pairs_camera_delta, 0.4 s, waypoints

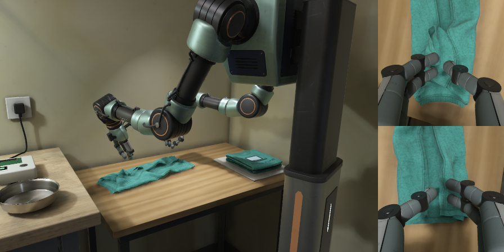R -84 85 1383, -40 92 -3, -68 -27 68, 12, tips 0 -14 144, 12 14 145, -12 15 145. L -245 115 1201, 21 80 56, 68 29 -67, 6, tips 0 12 145, 12 -11 146, -12 -11 146. Base. Camera 520, 1 -97 -24

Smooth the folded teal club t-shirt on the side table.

R: position x=+15 y=+13 z=+11 rotation rx=+2.6 ry=+5.0 rz=-2.8 grip=-12 thumb thumb_x=+0 thumb_y=+9 thumb_z=-2 index index_x=+0 index_y=-9 index_z=-2 middle middle_x=+0 middle_y=-8 middle_z=-2 | L: position x=-29 y=+20 z=-23 rotation rx=-3.5 ry=+1.0 rz=+5.5 grip=+1 thumb thumb_x=+0 thumb_y=+0 thumb_z=+0 index index_x=+0 index_y=+0 index_z=+0 middle middle_x=+0 middle_y=+0 middle_z=+0 | base forward=+0 left=+0 turn_left=+0.0
